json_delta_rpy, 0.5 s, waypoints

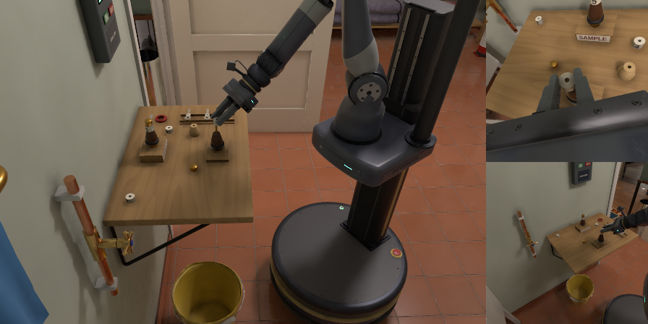R 455 -202 122, 80 -8 -60, -10 -99 0, 23. Base. Camera 950 648 783, -43 -63 -65, -82 57 -1

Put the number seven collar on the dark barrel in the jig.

{"arm": {"position": {"x": 4.9, "y": -0.6, "z": -3.6}, "rotation": {"roll": 0.0, "pitch": -0.1, "yaw": -0.5}, "grip": 0.00}, "base": {"forward": -0.2, "left": -0.1, "turn_left": 0.0}}
